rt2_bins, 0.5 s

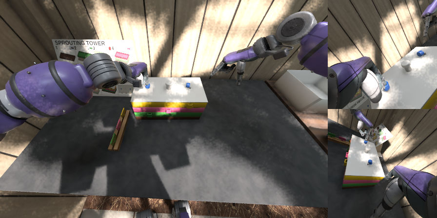R 514 -364 188, 0 0 -100, 76 65 0, 71, tips 15 -12 123, 15 105 124, 6 43 75, -10 40 66. L 574 -23 174, 25 -24 -94, -83 45 -33, 0, tips 21 -44 80, 17 -47 124, 6 -44 74, -10 -40 66. Base. Camera 169 -16 480, 61 -13 -78, -21 -98 0

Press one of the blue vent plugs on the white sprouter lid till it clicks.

0 128 128 128 128 128 128 67 128 128 128 128 128 128 128 128 128 128 128 128 128 128 129 128 128 128 255 128 128 128 128 127 128 128 128 128 128 128 128 128 128 128
